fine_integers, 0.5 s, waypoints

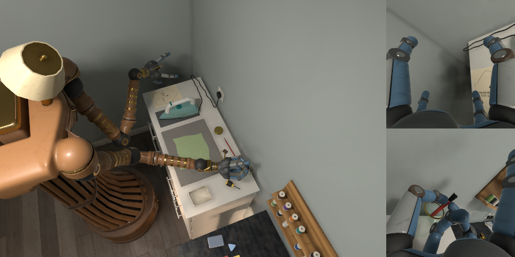R 876 -374 120, 88 -48 4, -47 -87 -15, 6, tips 0 -22 164, 146 0 157, 0 4 165, 26 0 113. L 639 482 231, 75 43 -50, 50 -87 0, 195, tips 0 110 179, 110 0 179, 0 -110 179, -110 0 179. Camera 369 -846 1586, 18 50 -85, 94 -35 -1
87622,-37409,12037,19134,-6400,20700,604,0,-2152,16406,14586,2,15750,-17,412,16478,2589,-5,11313,63903,48193,23073,-24349,-6460,-14050,19540,0,10971,17885,10982,0,17879,-1,-10982,17879,-10983,1,17879

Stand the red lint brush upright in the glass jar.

87617,-37340,10546,19159,-6412,20678,196,0,-2019,16400,14547,2,15700,-76,175,16276,2562,-6,11295,63898,48213,23064,-24346,-6457,-14051,19540,0,10971,17885,10982,0,17879,-1,-10982,17879,-10984,1,17878
